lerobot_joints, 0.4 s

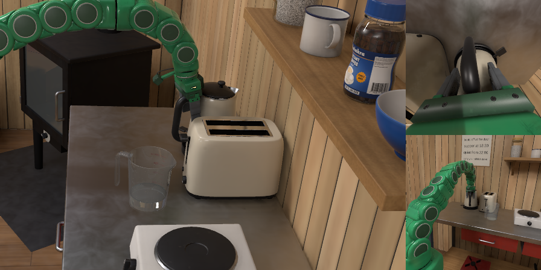R joints 17 17 -11 9 16 27 -14, 858 3 146, 20 5 -98, -25 97 -1, 64. Camera 530 -1704 968, 19 87 -46, 98 -16 10
{"j1.pos": 16.8, "j2.pos": 17.3, "j3.pos": -10.6, "j4.pos": 8.7, "j5.pos": 15.5, "j6.pos": 26.6, "j7.pos": -14.4, "grip.pos": 68}

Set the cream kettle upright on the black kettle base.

{"j1.pos": 16.6, "j2.pos": 16.5, "j3.pos": -10.2, "j4.pos": 8.8, "j5.pos": 15.8, "j6.pos": 27.2, "j7.pos": -14.8, "grip.pos": 100}
